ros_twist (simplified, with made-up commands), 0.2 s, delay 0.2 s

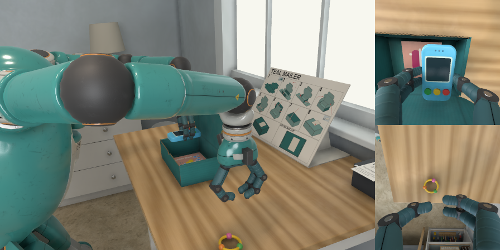R 469 -408 126, 0 0 -100, 100 6 0, 17, tips 0 -18 130, 12 16 131, -12 16 131. L 510 54 115, 0 1 -100, 3 100 1, 55, tips 0 36 145, 12 -35 147, -12 -35 147. Base. Camera 179 -933 524, 31 89 -34, 93 -35 -7

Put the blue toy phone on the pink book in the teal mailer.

right_twist: {linear: {x: 0.000, y: 0.000, z: 0.000}, angular: {x: 0.00, y: 0.00, z: 0.00}}
right_gripper: {position: 0.017}
right_thumb: {thumb_x: 0.000, thumb_y: 0.000, thumb_z: 0.000}
right_index: {index_x: 0.000, index_y: 0.000, index_z: 0.000}
right_middle: {middle_x: 0.000, middle_y: 0.000, middle_z: 0.000}
left_twist: {linear: {x: 0.000, y: -0.004, z: 0.000}, angular: {x: 0.00, y: 0.00, z: 0.00}}
left_gripper: {position: 0.040}
left_thumb: {thumb_x: 0.000, thumb_y: 0.000, thumb_z: 0.000}
left_index: {index_x: 0.000, index_y: 0.000, index_z: 0.000}
left_middle: {middle_x: 0.000, middle_y: 0.000, middle_z: 0.000}
cmd_vel: {linear: {x: 0.000, y: 0.000}, angular: {z: 0.00}}
